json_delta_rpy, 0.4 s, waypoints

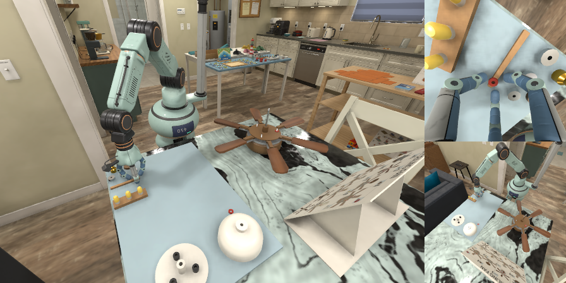R 407 -359 23, 1 0 -100, -100 0 -1, 34, tips 0 -25 147, 21 13 147, -22 12 147. Base. Camera 1038 -375 574, -70 42 -57, 52 86 0

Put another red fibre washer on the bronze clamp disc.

{"arm": {"position": {"x": 0.2, "y": 0.0, "z": -0.8}, "rotation": {"roll": -0.1, "pitch": -0.1, "yaw": 0.0}, "grip": 0.16, "thumb": {"thumb_x": 0.0, "thumb_y": 7.1, "thumb_z": 0.0}, "index": {"index_x": -4.0, "index_y": -3.0, "index_z": 0.0}, "middle": {"middle_x": 5.1, "middle_y": -2.0, "middle_z": -0.1}}, "base": {"forward": 0.0, "left": -0.3, "turn_left": 0.0}}
